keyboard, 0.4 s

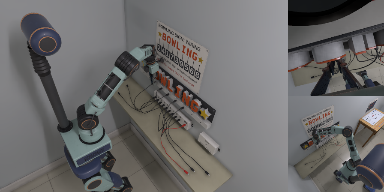R 73 970 1182, 14 99 9, 57 0 -82, 12. Base. Camera 1205, 0 68 73, 100 -1 0

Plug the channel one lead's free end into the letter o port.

> d7 w5 x12
